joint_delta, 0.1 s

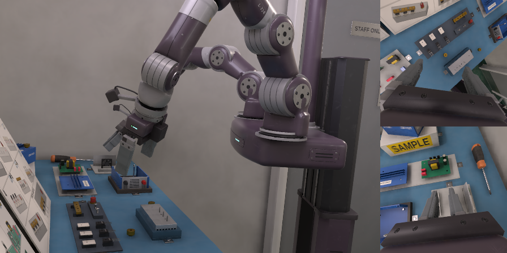R joints 38 56 23 68 83 36 52, 581 -427 99, 66 22 -72, 31 -95 -1, 26. L joints 32 28 8 113 42 41 87, 420 299 216, 21 -38 -90, -47 -85 25, 94. Torso joints 809. Base. Camera 352 1258 431, -5 -99 -14, -100 4 7

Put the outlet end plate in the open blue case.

R523611409403394530612500 B500500500
